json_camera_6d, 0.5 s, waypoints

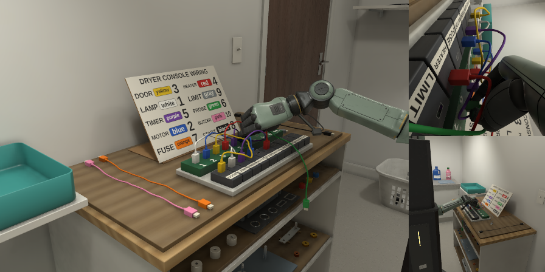R 127 -2 1063, -58 44 68, -75 2 -66, 1, tips 15 43 147, 21 73 150, 9 54 75, -13 52 67. Base. Camera 1267, 0 -95 -32
{"arm": {"position": [0.127, -0.002, 1.063], "rotation": [0.302, 0.897, -0.323, -0.755, 0.018, -0.656], "gripper": 0.001, "thumb": [0.015, 0.043, 0.147], "index": [0.021, 0.073, 0.150], "middle": [0.009, 0.054, 0.075], "ring": [-0.013, 0.052, 0.067]}, "base": [0.000, 0.000, 0.000]}

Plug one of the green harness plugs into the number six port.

{"arm": {"position": [0.127, 0.016, 1.071], "rotation": [0.290, 0.891, -0.350, -0.752, -0.014, -0.660], "gripper": 0.000, "thumb": [0.023, 0.073, 0.135], "index": [0.027, 0.039, 0.135], "middle": [0.009, 0.054, 0.075], "ring": [-0.013, 0.052, 0.067]}, "base": [0.000, 0.000, 0.000]}
